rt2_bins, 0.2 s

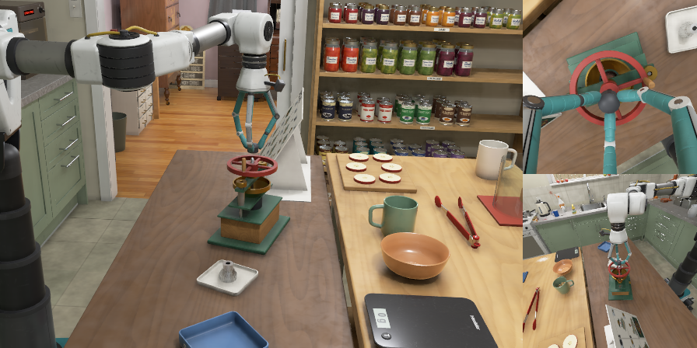R 657 -58 249, 0 0 -100, -96 -27 0, 22, tips 0 -19 198, 16 8 199, -14 8 199. Base. Camera 564 -1395 700, 8 93 -37, 100 -8 3

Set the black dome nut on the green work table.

0 124 138 142 128 128 128 245 128 130 128 126 128 128 129 126 127 128 128 128
